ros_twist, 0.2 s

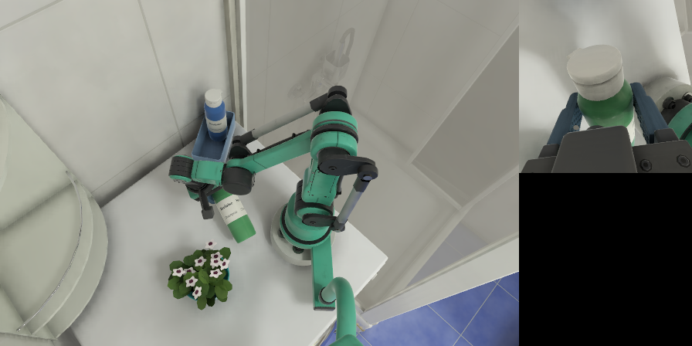R 181 -61 91, -32 -19 -93, -85 -37 37, 49. Camera 108 277 819, -1 -47 -88, -100 -2 2

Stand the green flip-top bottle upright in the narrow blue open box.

twist: {linear: {x: 0.021, y: -0.072, z: 0.076}, angular: {x: -0.62, y: -0.04, z: -0.26}}
gripper: {position: 0.039}
